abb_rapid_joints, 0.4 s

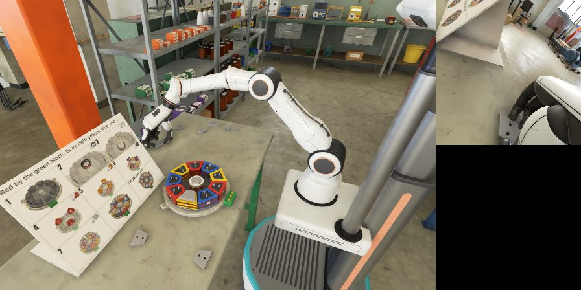R joints 7 43 66 22 68 -100, 791 48 -2, 2 2 -100, 56 83 3, 20, tips 24 37 155, 24 95 156, 9 62 105, -14 57 94, -30 55 85. Torso joints 353. Base. Camera 166 790 660, 32 -75 -58, -92 -39 0
MoveAbsJ [6.8,43.3,65.9,22.2,68.0,-99.8], vmax, fine, tool0;
g_MoveTo 19.9;
Set_thumb [23.8,37.5,154.7];
Set_index [23.9,95.5,156.4];
Set_middle [8.6,61.9,105.4];
Set_ring [-13.8,57.3,93.7];
Set_little [-30.0,55.1,84.9];
Set_torso [352.5];
Set_base [0.0,0.0,0.0];

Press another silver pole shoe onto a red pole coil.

MoveAbsJ [6.8,43.1,65.8,22.1,68.2,-99.6], vmax, fine, tool0;
g_MoveTo 3.5;
Set_thumb [25.7,58.7,146.5];
Set_index [28.4,71.5,146.1];
Set_middle [8.6,61.9,98.2];
Set_ring [-13.8,57.3,87.5];
Set_little [-29.2,56.5,78.8];
